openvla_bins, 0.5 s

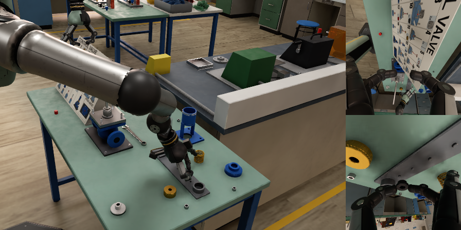R 58 201 1128, 44 77 46, 5 -53 85, 21, tips 0 -22 129, 23 94 136, 0 17 130, -23 90 139. L -391 -305 1414, 7 95 31, 83 -23 52, 24, tips 0 22 129, 23 -102 130, 0 -20 131, -23 -102 130. Base. Camera 778, 7 -86 -50

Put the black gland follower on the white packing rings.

79 78 139 134 30 73 12 128 128 128 128 127 128 128 127 128 128 126 130 128 128 128 128 128 128 49 128 128 128 128 128 128 128 128 128 128 128 128 128 128 128
